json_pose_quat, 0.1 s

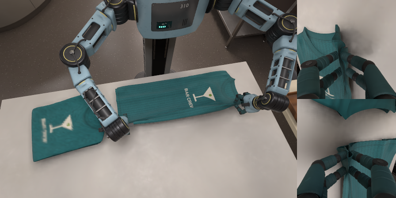R 476 -299 56, -35 0 -94, -94 0 35, 0, tips 18 -4 128, 19 12 128, -19 10 128, -19 -7 127. L 475 295 56, -35 0 -94, 94 0 -35, 0, tips 19 -4 128, 19 -21 130, -19 -13 128, -19 5 126. Base. Camera 719 -214 852, -41 7 -91, 17 98 -1
{"right": {"position": [0.476, -0.299, 0.056], "rotation": [0.125, 0.695, -0.697, -0.125], "gripper": 0.000, "thumb": [0.018, -0.004, 0.128], "index": [0.019, 0.012, 0.128], "middle": [-0.019, 0.010, 0.128], "ring": [-0.019, -0.007, 0.127]}, "left": {"position": [0.475, 0.295, 0.056], "rotation": [0.125, -0.696, -0.696, 0.126], "gripper": 0.000, "thumb": [0.019, -0.004, 0.128], "index": [0.019, -0.021, 0.130], "middle": [-0.019, -0.013, 0.128], "ring": [-0.019, 0.005, 0.126]}, "base": [0.000, 0.000, 0.000]}

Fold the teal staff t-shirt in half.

{"right": {"position": [0.486, -0.299, 0.042], "rotation": [0.129, 0.695, -0.696, -0.127], "thumb": [0.018, 0.015, 0.116], "index": [0.019, -0.020, 0.107], "middle": [-0.019, -0.019, 0.108], "ring": [-0.019, 0.021, 0.108]}, "left": {"position": [0.486, 0.295, 0.042], "thumb": [0.019, -0.025, 0.113], "index": [0.019, 0.016, 0.109], "middle": [-0.019, 0.015, 0.111], "ring": [-0.019, -0.018, 0.110]}}
